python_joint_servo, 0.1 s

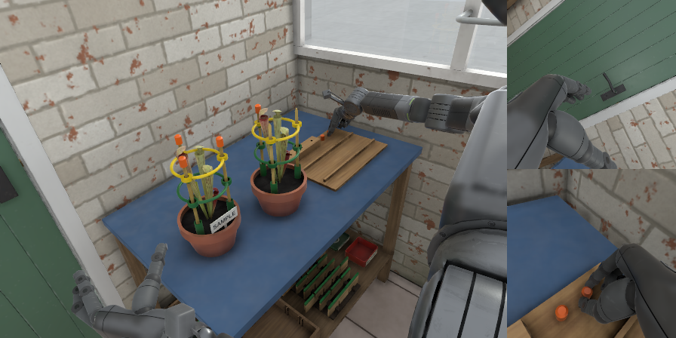R joints 45 55 -37 49 40 -43 72, 572 -654 30, 37 14 -92, 37 -93 1, 5, tips 15 32 125, 16 59 126, 6 44 74, -10 40 66, -21 39 59. L joints 0 6 25 140 31 -50 84, 447 305 305, 81 -57 8, -58 -81 10, 96, tips 15 12 123, 21 -106 124, 4 -106 125, -13 -107 122, -28 -104 102. Torso joints 268. Base. Camera 73 434 679, 53 -63 -56, -80 -59 -9
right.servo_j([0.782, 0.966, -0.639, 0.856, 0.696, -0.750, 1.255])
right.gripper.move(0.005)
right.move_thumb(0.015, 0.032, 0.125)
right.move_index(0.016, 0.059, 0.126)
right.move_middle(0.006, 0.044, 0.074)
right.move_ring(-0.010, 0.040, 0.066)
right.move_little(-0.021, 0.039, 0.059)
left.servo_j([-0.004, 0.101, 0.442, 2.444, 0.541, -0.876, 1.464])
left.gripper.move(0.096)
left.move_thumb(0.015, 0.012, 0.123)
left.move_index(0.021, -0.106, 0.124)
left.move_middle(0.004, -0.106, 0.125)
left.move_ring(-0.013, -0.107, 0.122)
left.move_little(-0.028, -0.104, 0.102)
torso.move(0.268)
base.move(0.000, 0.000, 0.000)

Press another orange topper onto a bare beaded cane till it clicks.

right.gripper.move(0.000)
right.move_thumb(0.016, 0.039, 0.122)
right.move_index(0.017, 0.052, 0.123)
right.move_middle(0.006, 0.044, 0.071)
right.move_ring(-0.010, 0.040, 0.063)
right.move_little(-0.021, 0.039, 0.057)
